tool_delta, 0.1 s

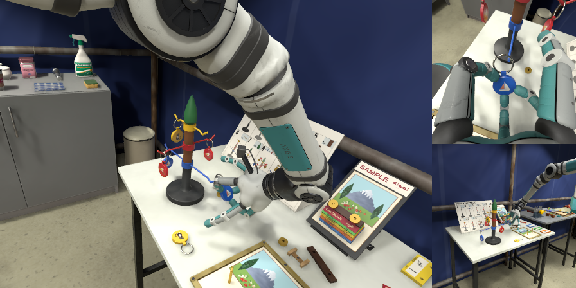R 71 420 542, -59 61 53, 79 57 22, 37, tips 0 -25 132, 89 -29 145, 16 22 132, -15 22 132, -89 -29 145. Base. Camera 1291, 5 45 89, 99 -11 0

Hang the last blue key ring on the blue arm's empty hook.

R496504513498509520485t500509495i500500500m495493496r504495497l500500500
